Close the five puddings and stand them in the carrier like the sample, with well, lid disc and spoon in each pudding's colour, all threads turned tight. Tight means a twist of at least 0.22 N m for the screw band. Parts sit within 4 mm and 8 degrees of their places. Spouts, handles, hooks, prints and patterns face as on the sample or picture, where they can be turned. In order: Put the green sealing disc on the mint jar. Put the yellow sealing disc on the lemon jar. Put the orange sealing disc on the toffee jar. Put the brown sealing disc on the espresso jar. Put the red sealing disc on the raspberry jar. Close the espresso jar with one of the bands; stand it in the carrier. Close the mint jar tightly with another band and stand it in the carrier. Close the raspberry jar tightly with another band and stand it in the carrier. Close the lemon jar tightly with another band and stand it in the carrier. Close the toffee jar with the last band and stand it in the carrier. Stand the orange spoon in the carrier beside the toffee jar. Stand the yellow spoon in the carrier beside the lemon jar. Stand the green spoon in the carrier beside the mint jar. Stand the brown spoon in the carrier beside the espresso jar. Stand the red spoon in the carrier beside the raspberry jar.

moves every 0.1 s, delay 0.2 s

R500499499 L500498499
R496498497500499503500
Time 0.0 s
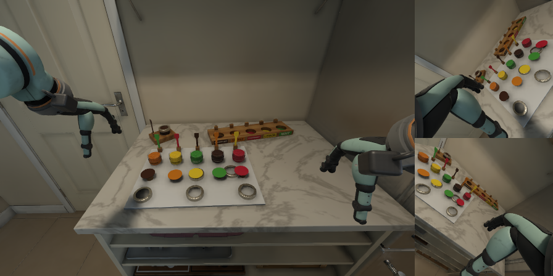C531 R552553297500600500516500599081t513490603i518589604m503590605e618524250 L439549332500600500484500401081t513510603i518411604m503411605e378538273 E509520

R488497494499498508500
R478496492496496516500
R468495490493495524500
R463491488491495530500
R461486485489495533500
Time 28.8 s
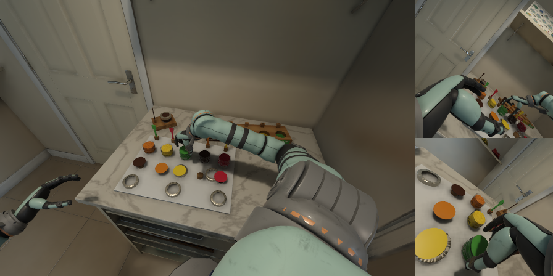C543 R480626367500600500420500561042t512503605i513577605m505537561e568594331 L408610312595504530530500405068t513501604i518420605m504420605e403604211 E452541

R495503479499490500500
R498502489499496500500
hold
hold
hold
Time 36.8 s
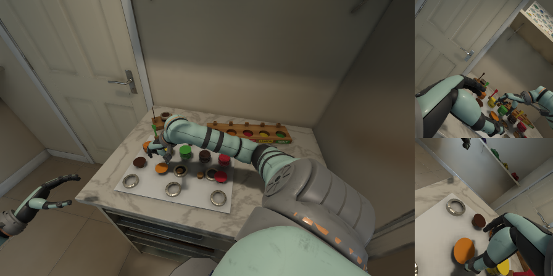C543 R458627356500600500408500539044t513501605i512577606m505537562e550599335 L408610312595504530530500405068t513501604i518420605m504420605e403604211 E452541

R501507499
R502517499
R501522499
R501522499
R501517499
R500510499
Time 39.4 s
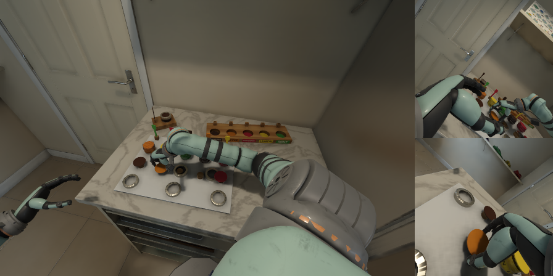C543 R458639356500600500408500538033t513508605i513570606m505537560e551604331 L408610312595504530530500405068t513501604i518420605m504420605e403604211 E452541

R500485499
R498471502
R494455509500501500500
R486454520
R475465534500502500500e465482516
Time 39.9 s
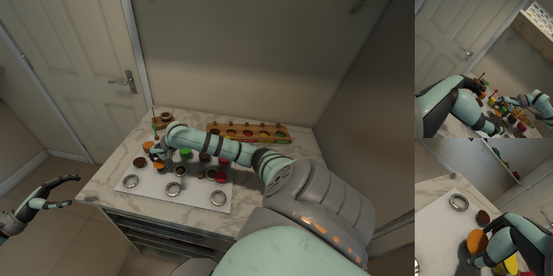C543 R457628358500600500408500539033t513508605i513570606m505537559e549599336 L408610312595504530530500405068t513501604i518420605m504420605e403604211 E452541

R468480543
R466492546500502500500
R472500539
R482504526
R491504513
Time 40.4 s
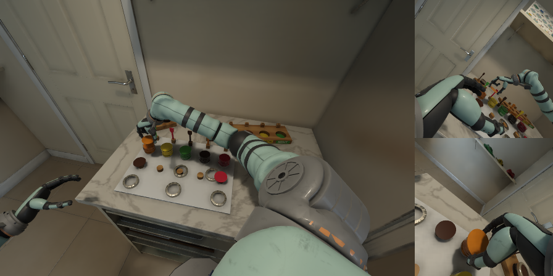C543 R443619378500600499409501542032t513508605i513570606m505537559e532591341 L408610312595503530530500405068t513501604i518420605m504420605e403604211 E452541

R497501504
hold
hold
hold
R501505499
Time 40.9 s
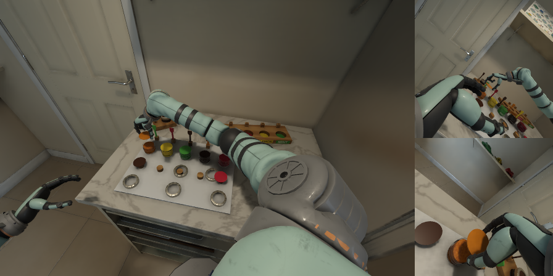C543 R439620383500600500409500542033t513508605i513570606m505537559e524589342 L408610312595504530530500405068t513501604i518420605m504420605e403604211 E452541

R501511499
R501518499
R501523499
R501519499
R501512498
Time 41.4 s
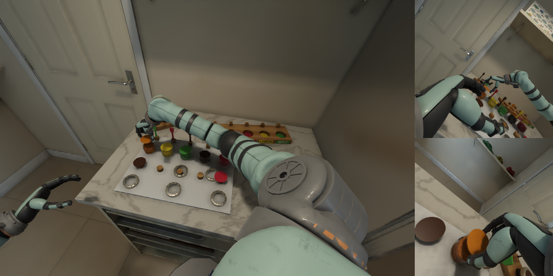C543 R439627384500600500409500542032t513508605i513570606m505537559e525591341 L408610312595504530530500405068t513501604i518420605m504420605e403604211 E452541

R500507498
R500504499
hold
hold
R501499499
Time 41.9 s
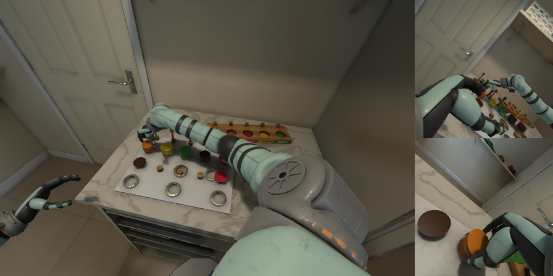C543 R439633384500600500409500542033t513508605i513570606m505537559e524594339 L408610312595504530530500405068t513501604i518420605m504420605e403604211 E452541

hold
Rt501502500i500498500
R501498499t500501500i500499500
R501497499t500499500i500501500
R500497499t500498500i500501500
R500495499t500497500i500502500
R501490498t500497500i500503500
R500485496t500495500i500506500m500500501
R496484484m500500502
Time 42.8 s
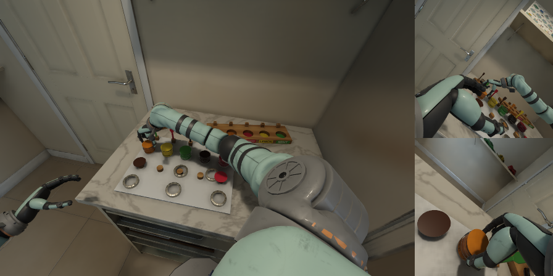C543 R439632383500600500409500542035t513507605i513571606m505537559e524594339 L408610312595504530530500405068t513501604i518420605m504420605e403604211 E452541

R492485469
R490490460t500498500m500500502
R489496459i500501500
R492501468500500500500
R495502481
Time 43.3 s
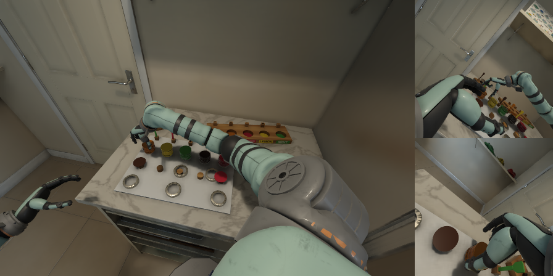C543 R436626372500600500409500542043t513502605i513577606m505537561e526595339 L408610312595504530530500405068t513501604i518420605m504420605e403604211 E452541

R498502491
hold
hold
R501498499 L501498499
hold
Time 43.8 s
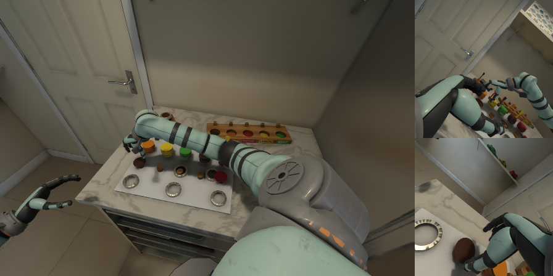C543 R433627363500600500409500542044t513501605i513577606m505537562e525597337 L408610312595504530530500405068t513501604i518420605m504420605e403604211 E452541

hold
R501507499
R501517499
R502522499
R501522499
R501517499
R501510499
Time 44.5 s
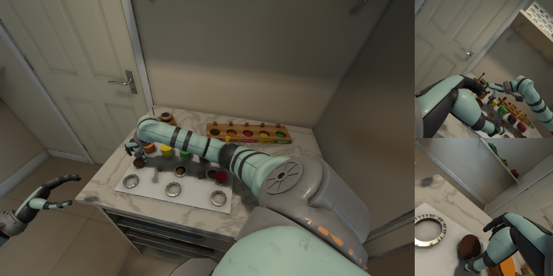C543 R434634363500600500409500542044t513501605i513577606m505537562e525600335 L408610313595504530530500405068t513501604i518420605m504420605e403604211 E452541

R501504499
hold
R500498499
hold
hold
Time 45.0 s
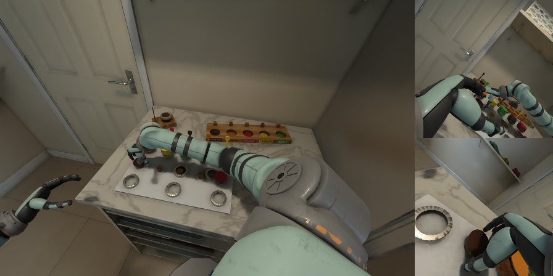C543 R434640363500600500409500542044t513501605i513577606m505537562e526602334 L408610313595504530530500405068t513501604i518420605m504420605e403604211 E452541

hold
Rt500504500i500496500
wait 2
Rt500503500i500496500
Rt500503500i500496500
Rt500503500i500496500
Rt500503500i500496500
Rt500503500i500496500
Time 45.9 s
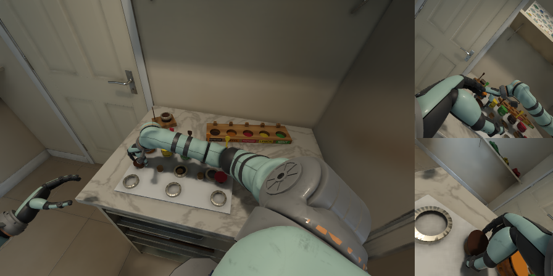C543 R434640363500600500409500542036t513506605i513571606m505537562e525602334 L408610313595504530530500405068t513501604i518420605m504420605e403604211 E452541

Rt500499500i500500499
Rt500501500i500499500m500500499
Rm500500498
Rt500503500i500497500
Rm500500498
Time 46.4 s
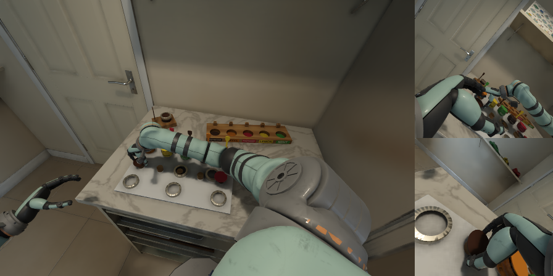C543 R434640363500600500409500542034t513507605i513569605m505537562e525602334 L408610313595504530530500405068t513501604i518420605m504420605e403604211 E452541

hold
Rt500503500
R501494499
R501486499
R505474500
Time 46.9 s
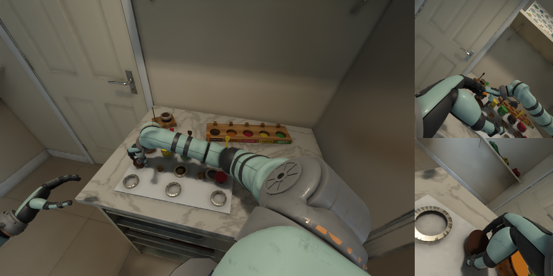C543 R434640363500600500409500542033t513507605i513568605m505537559e526602334 L408610313595504530530500405068t513501604i518420605m504420605e403604211 E452541

R512461501
R524457502
R539463503e531490510
R550474505
R556485506
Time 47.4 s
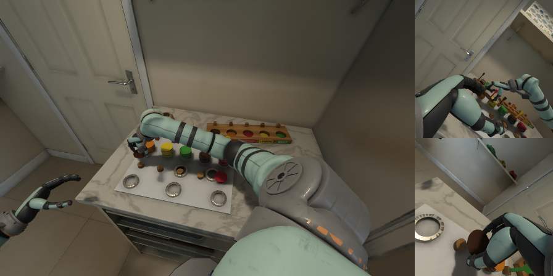C543 R439625364500600501409500542033t513508605i513568605m505537559e531597338 L408610312595503530530500405068t513501604i518420605m504420605e404604211 E452541

R559492506
R560496506
R559499506e553491487
R559500506e550491483
R558501506e547490480
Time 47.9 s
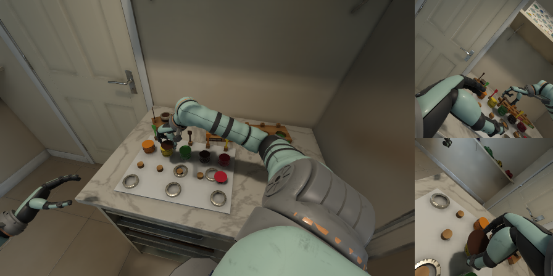C543 R469617367499600501409499542033t513508605i513568605m505537559e558592338 L408610312595504530530500405068t513501604i518420605m504420605e403604211 E452541

R556502506e542491478
R545504505
R530506503
R516505501
hold
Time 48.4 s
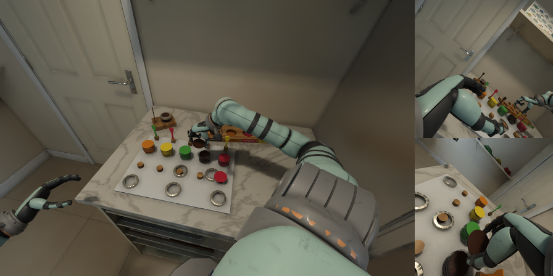C543 R498618370499600500409499542033t513508605i513568605m505537559e582588327 L408610313595504530530500405068t513501604i518420605m504420605e403604211 E452541

hold
hold
R501498498500499500500
hold
hold
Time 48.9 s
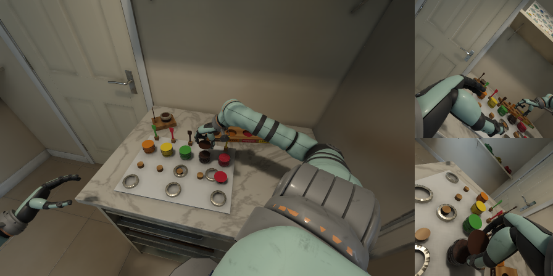C543 R502620371500600500409500542033t513508605i513568605m505537559e585587324 L408610313595504530530500405068t513501604i518420605m504420605e403604211 E452541

R500505499
R500512498
R500518498
R500522498
R500519498
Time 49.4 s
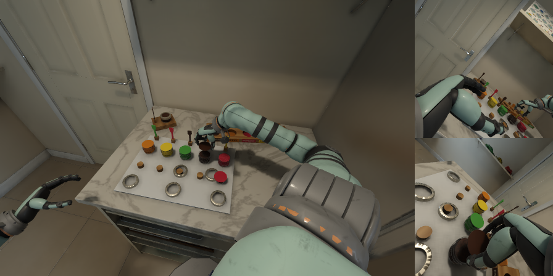C543 R502623371500600500409500541033t513508605i513568605m505537559e584589323 L408610313595504530530500405068t513501604i518420605m504420605e403604211 E452541

R501512498
R501507499
R500504499
hold
hold
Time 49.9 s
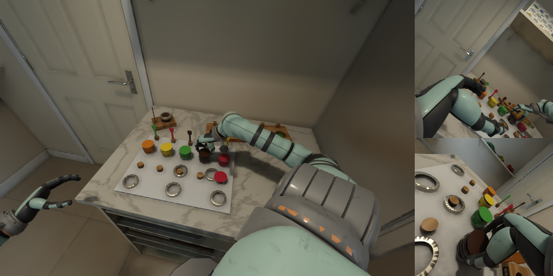C543 R502632371500600500409500541033t513508605i513568605m505537559e583594321 L408610313595504530530500405068t513501604i518420605m504420605e403604211 E452541

hold
Rt500501500i500498500
R500498498t499500500i500500501
R500497498t500499500i500501500
R500495499t500498500i500502500
R501488498500499500500t500497500i500502499
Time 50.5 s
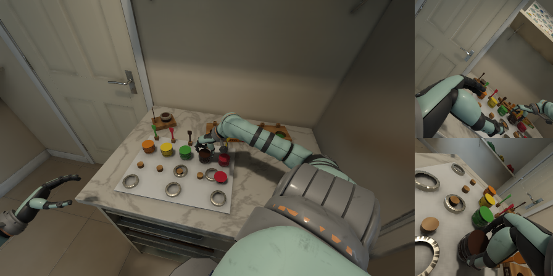C543 R502633371500600500409500541034t512507605i513569606m505537559e583594321 L408610313595504530530500405068t513501604i518420605m504420605e403604211 E452541

R502481495500494500500t500497500i500503500e504492503
R510482484500477500500t500495500i500507500m500500501e509488501
R519487472500459500500m500500502e513485499
R522491468500449500500m500500503e509487501
R521495468500446500500e502488506
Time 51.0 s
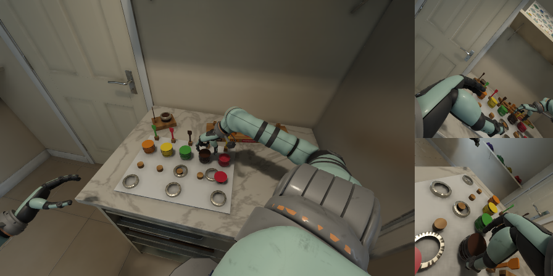C543 R505626366500600500402500518041t512503605i513575605m505537560e586590321 L408610313595504530530500405068t513501604i518420605m504420605e403604211 E452541

R520498468499446500500e498488510
R520501469499449500500
R516503474499462500500
R512503481499476500500
R507502489499487500500
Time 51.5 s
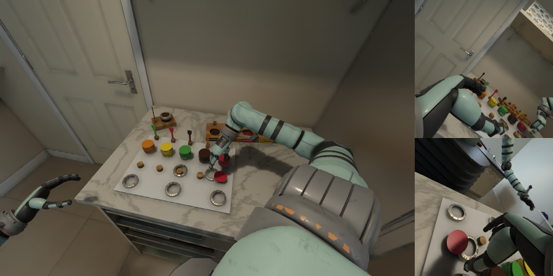C543 R516626349499600501428500430044t512501605i513577605m505537562e588584323 L408610313595504530530500405068t513501604i518420605m504420605e403604211 E452541

hold
hold
hold
R500507498501500499500
R500517497
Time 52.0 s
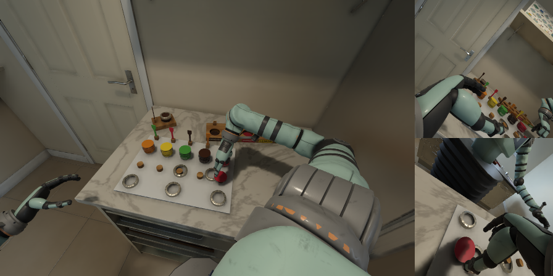C543 R518627346499600499441499420044t512501605i513577605m505537562e588582324 L408610313595504530530500405068t513501604i518420605m504420605e403604211 E452541

R499522497
R500522498
R500517499
R500510499
hold
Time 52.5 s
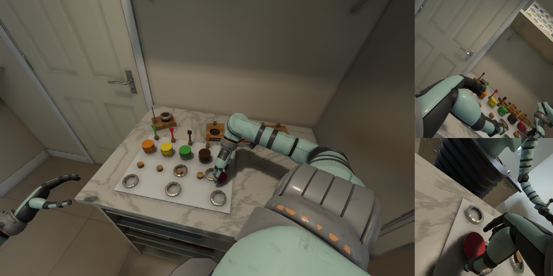C543 R518637346500600500441500420044t512501605i513577605m505537562e586588322 L408610313595504530530500405068t513501604i518420605m504420605e403604211 E452541

hold
hold
Rt500504500i500495500
R500499499
Ri500495500
Rt500503500i500495500
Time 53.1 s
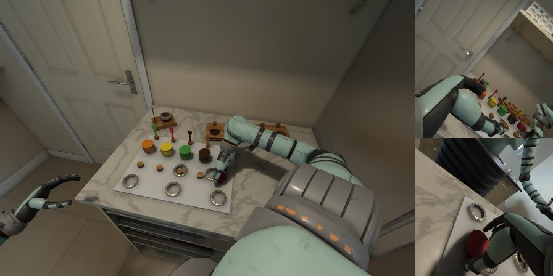C543 R518639346500600500441500420043t512501605i513576605m505537562e586590321 L408610313595504530530500405068t513501604i518420605m504420605e403604211 E452541

Rt500503500i500495500
Rt500503500i500495500
Rt500503500i500495500
Rt500499500i500499500
Rt500501500i500498500m500500499
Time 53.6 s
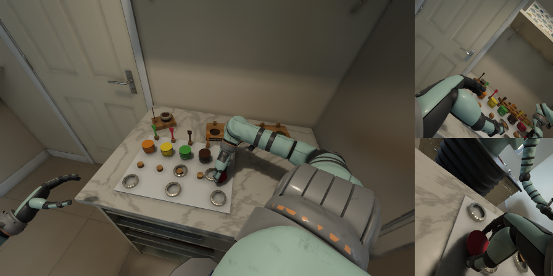C543 R518639346500600500441500420034t512506605i513569605m505537562e586590321 L408610313595504530530500405068t513501604i518420605m504420605e403604211 E452541

Rt500503500i500498500m500500498
hold
Ri500497500m500500498
hold
hold
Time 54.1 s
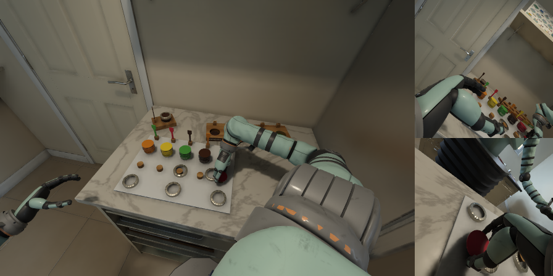C543 R518639346500600500441500420033t512506605i513567605m505537560e586590321 L408610313595504530530500405068t513501604i518420605m504420605e403604211 E452541

R500488499500501500500
R501476500e504489504
R502461505500503500500
R504451514500505500500
R507461531500506500500
R509478545500506500500
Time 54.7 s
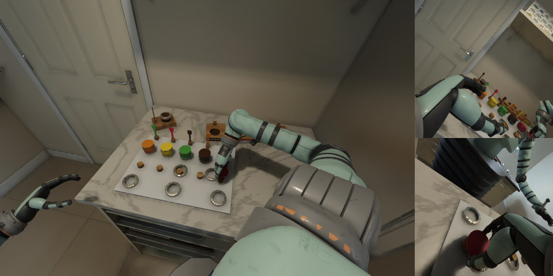C543 R518630347500600500438500421033t512506605i512567605m505537559e588584323 L408609313595504530530500405068t513501604i518420605m504420605e403604211 E452541

R509492539500504500500
R506500525500503500500
R503501512
hold
hold
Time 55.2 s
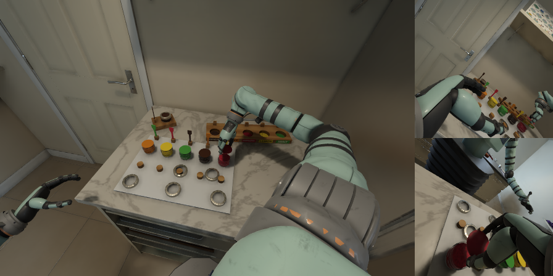C543 R523620365500600499432499427033t512506605i512567605m505537559e584575330 L408610312595504530530500405068t513501604i518420605m504420605e403604210 E452541

hold
R500505499
R500512499
R501518498
R501522498e494519496
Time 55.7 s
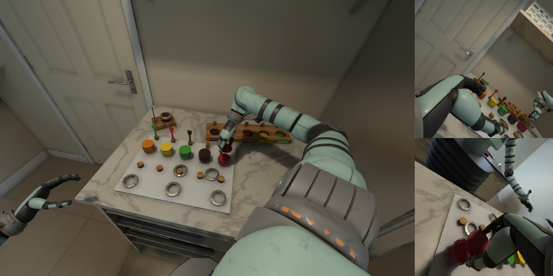C543 R523621366500600500431500427033t512506605i512567605m505537559e584576331 L408609313595504530530500405068t513501604i518420605m504420605e403604211 E452541

R501518498
R500512498
R500507498
R500503499
R500501499
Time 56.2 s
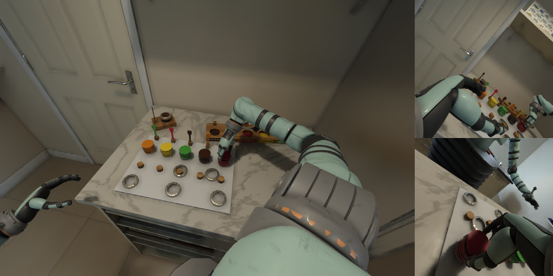C543 R523631366500600500431500427033t512506605i512567605m505537559e582584329 L408610313595504530530500405068t513501604i518420605m504420605e403604211 E452541

hold
hold
Ri500498500
R500497499t500501500i500499500
Rt500499500i500501500
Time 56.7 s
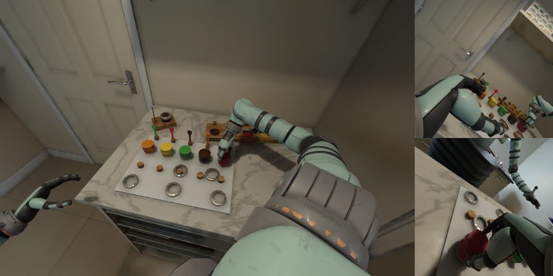C543 R523633366500600500431500427033t512506605i512567605m505537559e582584329 L408610313595504530530500405068t513501604i518420605m504420605e403604211 E452541

R500496499t500498500i500501500
R500491498t500497500i500502500
R499486496500498500500t500497500i500503500
R491484487500490500500t500494500i500508500m500500501
R482484476500481500500t500491500i500512500m500500502
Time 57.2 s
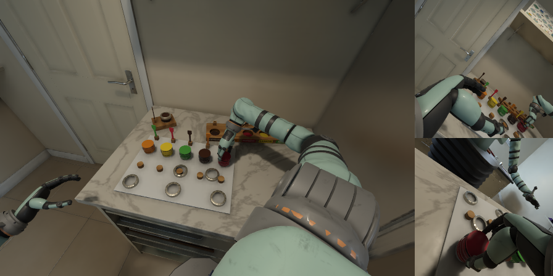C543 R523631366500600500431500427036t512505605i512569605m505537559e582583329 L408610313595504530530500405068t513501604i518420605m504420605e403604211 E452541

R476490469500474500500t500494500
R475497468500473500500m500500502
R481501475500480500500t501501500
R489503485500489500500
R496501492
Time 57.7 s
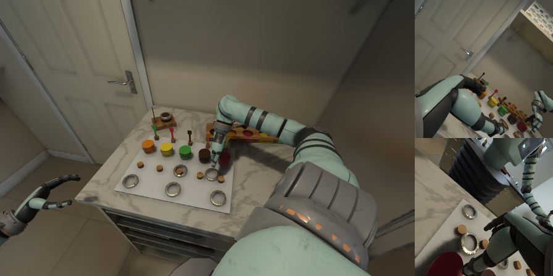C543 R513626354500600500461500408051t512496605i512582606m505537561e577581334 L408610313595504530530500405068t513501604i518420605m504420605e403604211 E452541

hold
hold
R500499499
hold
hold
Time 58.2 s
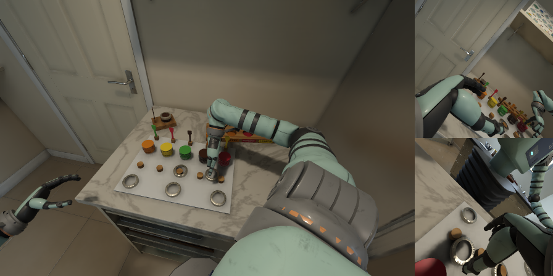C543 R510627350500600500471500404049t513498605i512582605m505537562e575582335 L408610313595504530530500405068t513501604i518420605m504420605e403604211 E452541

Rt500499500i501500500m500500501
Rt500498500i502502500m500500510
Rt500495499i503505499m499509527
Rt500494499i504506499m498533539
Rt500494499i504505499m499550532
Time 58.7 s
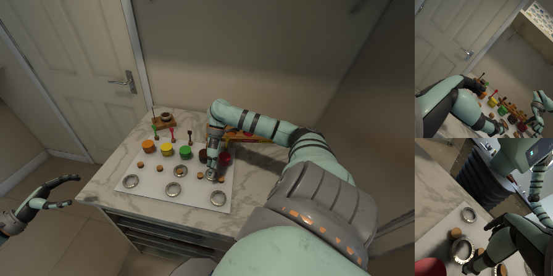C543 R510627350500600500471500404050t513497605i513582606m505536565e575582335 L408610313595504530530500405068t513501604i518420605m504420605e403604211 E452541

Rm500538516
Rm500522502
Rm500511499
hold
Rm500504500
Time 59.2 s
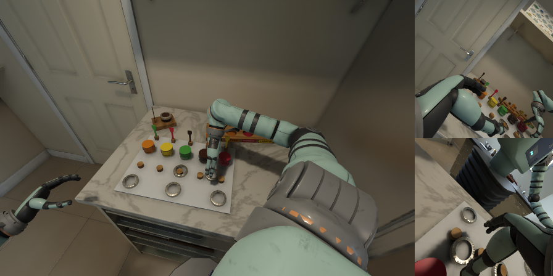C543 R510627350500600500471500404081t513490603i518589604m504583606e575582335 L408610313595504530530500405068t513501604i518420605m504420605e403604211 E452541

hold
R500502498t500507501i500495501m500495500
R500508498
R500515499t500506501i500495501m500495500
R500522499i500499500m500499500e494520493
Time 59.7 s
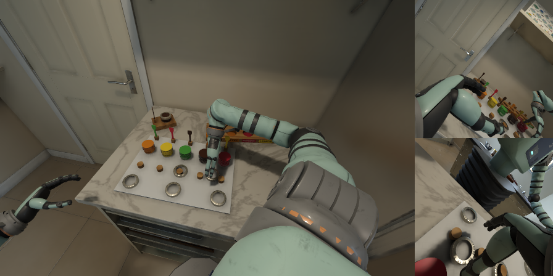C543 R510628350500600500471500404081t513491604i518588605m503589605e575582335 L408610313595504530530500405068t513501604i518420605m504420605e403604211 E452541

R500523498t500508501i500495501m500498500
R500519498t500501500i500498500m500498500
R500513498t500505500i500497500
R500508498t500497499i500501499m500498500
R500504498
